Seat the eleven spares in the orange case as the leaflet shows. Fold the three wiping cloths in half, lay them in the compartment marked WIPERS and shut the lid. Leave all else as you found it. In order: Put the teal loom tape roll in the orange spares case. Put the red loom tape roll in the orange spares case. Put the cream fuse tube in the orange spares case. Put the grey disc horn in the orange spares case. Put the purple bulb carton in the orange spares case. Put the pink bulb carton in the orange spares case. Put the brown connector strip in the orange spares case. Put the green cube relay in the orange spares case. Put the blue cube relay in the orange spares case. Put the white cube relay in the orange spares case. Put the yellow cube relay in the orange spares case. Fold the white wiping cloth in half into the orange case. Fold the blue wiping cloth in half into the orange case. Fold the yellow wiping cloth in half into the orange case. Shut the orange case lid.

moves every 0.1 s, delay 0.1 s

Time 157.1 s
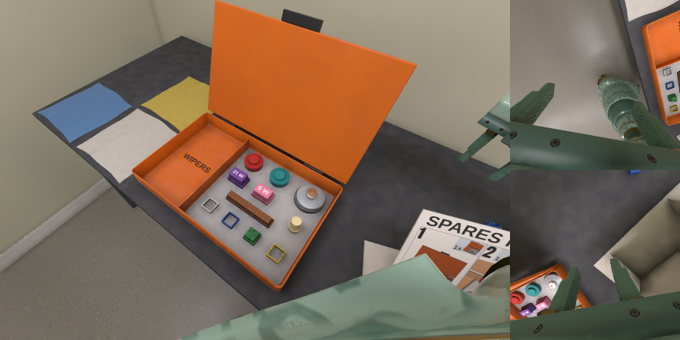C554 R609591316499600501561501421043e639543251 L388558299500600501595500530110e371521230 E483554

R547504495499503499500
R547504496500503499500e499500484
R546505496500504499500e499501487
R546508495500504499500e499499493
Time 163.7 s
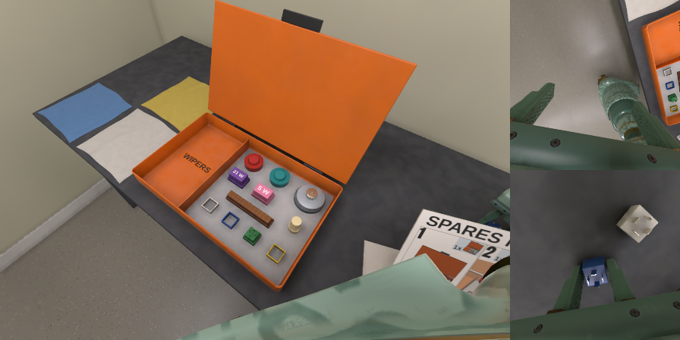C554 R660654311500600501553500415034e637542272 L388558299500600500595500530110e371521230 E483554

R500499499500500500496
hold
R500499500500500500496
R500500500
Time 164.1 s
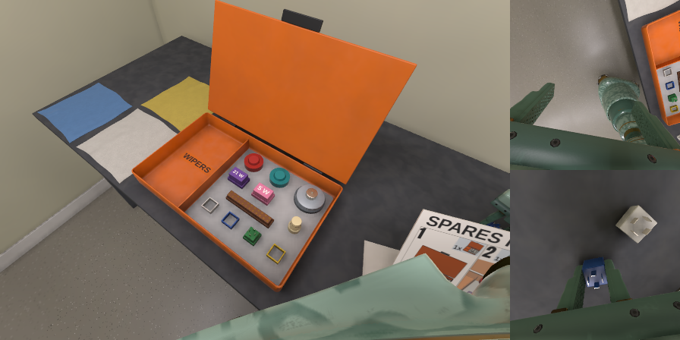C554 R660654311500600500553500415027e637542272 L388558299500600501595500530110e371521230 E483554

hold
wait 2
R500493500
R500485500
R499477499
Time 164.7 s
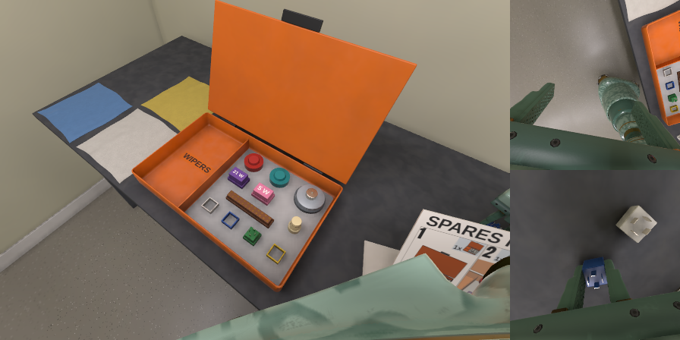C555 R660653311500600501553500415027e637542271 L388558299500600500595500530110e371521230 E483554

R499470499
R500462499
R500456499
R498454499
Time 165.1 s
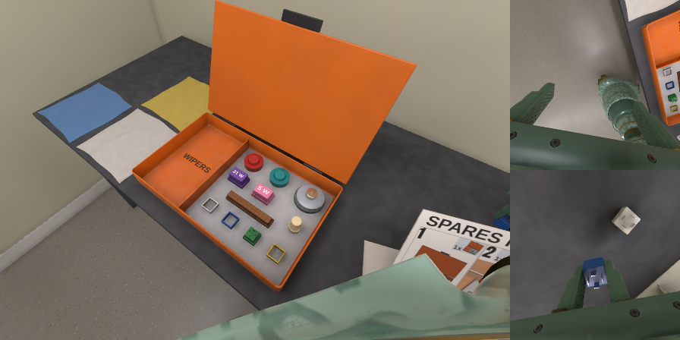C554 R660640311501600501553500415027e639536262 L388558299500600500595500530110e371521230 E483554

R495454500
R491454501
R487455501
R481458502
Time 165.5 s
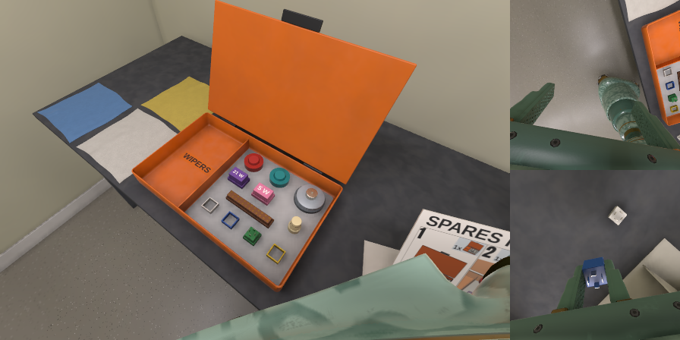C554 R658619312501600501553500415027e639527252 L388558299500600500595500530110e371521230 E483554

R475461503
R469466503e497489489
R463472504500498501500
R459480504500497501500
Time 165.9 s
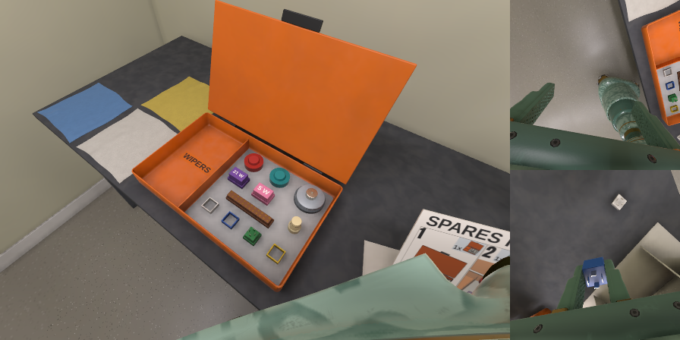C554 R648602313501600501553500415027e637520246 L388558299500600500595500530110e371521230 E483554

R456487504499496501506
R453491505499495502500
R452493505500495501500e501503509
R453494504500496501500e502506511
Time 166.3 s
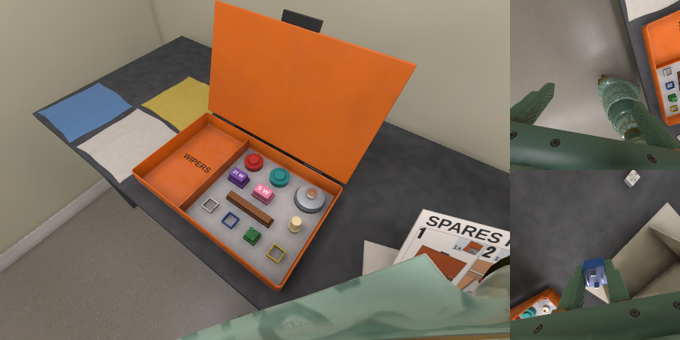C554 R629595315501600500558500419027e637517246 L388559299500600500595500530110e371521230 E483554

R453494504500496501500e502507515
R453494505500495501500e502508519
R453494505500495501500e502511523
R454494504499496501500e502514527
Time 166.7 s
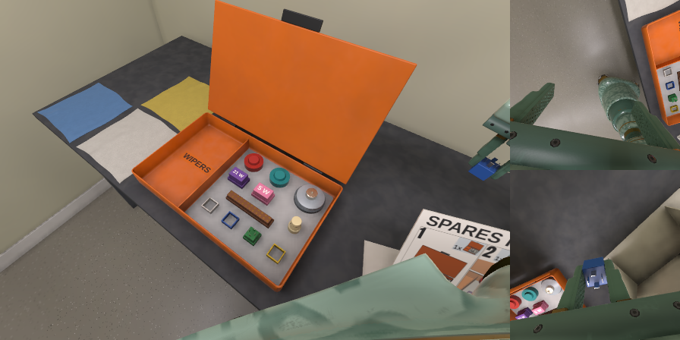C554 R608592317501600501563500423027e637520253 L388558299500600500595500530110e371521230 E483554

R454496504499496501500
R454499503500495500500
R453502502500495500500
R453506501500496501500
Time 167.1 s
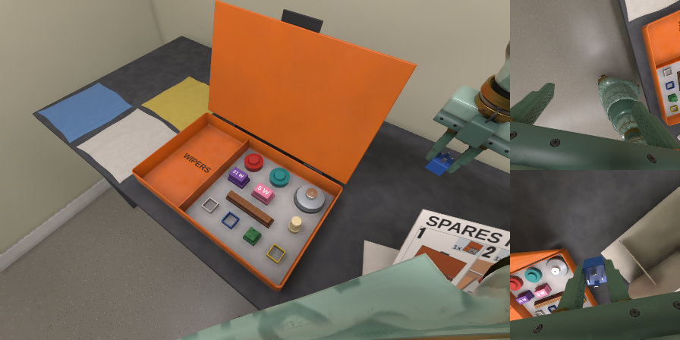C554 R587591318501600500569500427027e637527267 L388558299500600501595500530110e371521230 E483554

R454509501500496501500
R456512500500496500500
R456514499500496500500
R456515499501496501500
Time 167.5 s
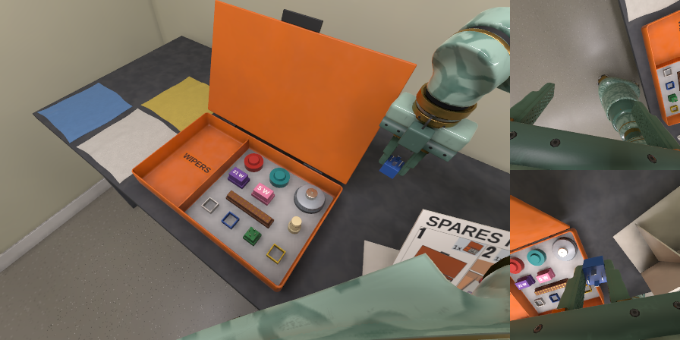C554 R567595318500600500573500432027e631542286 L388558299500600500595500530110e371521230 E483554

R456515498501496501500
R456515498500497500500
R456515499500497500500
R456516499500496500500
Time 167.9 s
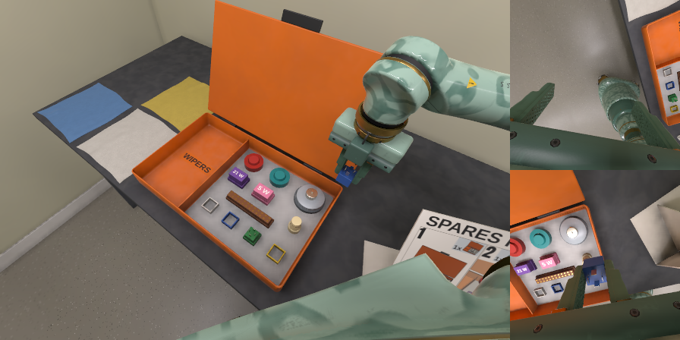C554 R547602318500600500576500436027e617557303 L388558299500600501595500530110e371521230 E483554

R457516499500496501500
R457516499501497501500e461508523
R457517499501498501500e461500523
R457518500e461498521
